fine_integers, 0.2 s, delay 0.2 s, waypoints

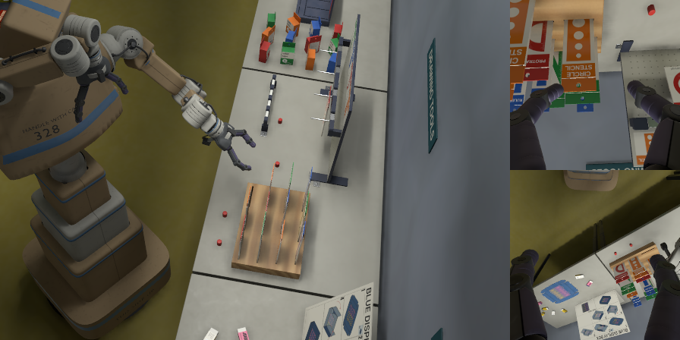R 253 48 538, 9 0 -100, 0 100 0, 126, tips 0 -74 146, 0 74 147. L 486 393 228, 57 43 -70, -59 80 1, 74, tips 0 46 146, 0 -45 146. Base. Camera 1207 -453 1729, -37 45 -82, 70 71 7
25278,4850,53779,-6,30483,-30,12610,0,-7438,14612,0,7363,14674,48587,39282,22819,-7359,22461,3239,7445,0,4608,14618,0,-4497,14640,0,0,0

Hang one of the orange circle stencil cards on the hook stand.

25291,4900,53787,-1,30596,-20,12610,0,-7436,14613,0,7361,14675,52996,30093,19880,-7297,22605,3066,7443,0,4550,14621,0,-4580,14639,-54,-49,0
